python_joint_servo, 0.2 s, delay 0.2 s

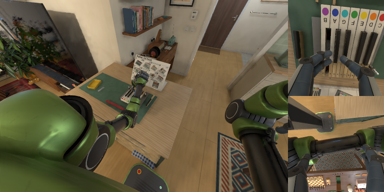R joints -3 76 130 -2 114 1, 270 -206 1447, 0 0 -100, 100 0 0, 126, tips 0 -75 146, 12 74 147, -12 74 147. L joints 14 34 79 -39 -99 -114, 635 426 981, 0 -1 -100, -1 100 -1, 19, tips 0 18 145, 12 -18 147, -12 -17 146. Torso joints 659. Base. Head 30 48. Camera 104 40 1663, 58 33 -75, 50 -87 0
right.servo_j([-0.053, 1.326, 2.272, -0.037, 1.989, 0.026])
right.gripper.move(0.126)
right.move_thumb(0.000, -0.075, 0.146)
right.move_index(0.012, 0.074, 0.147)
right.move_middle(-0.012, 0.074, 0.147)
left.servo_j([0.239, 0.585, 1.382, -0.683, -1.736, -1.995])
left.gripper.move(0.019)
left.move_thumb(0.000, 0.018, 0.145)
left.move_index(0.012, -0.018, 0.147)
left.move_middle(-0.012, -0.017, 0.146)
torso.move(0.659)
base.move(0.000, 0.000, 0.000)
head.move(0.523, 0.838)

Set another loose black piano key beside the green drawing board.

left.servo_j([0.234, 0.573, 1.357, -0.690, -1.705, -1.968])
left.gripper.move(0.015)
left.move_thumb(0.000, 0.016, 0.145)
left.move_index(0.012, -0.015, 0.146)
left.move_middle(-0.012, -0.015, 0.146)
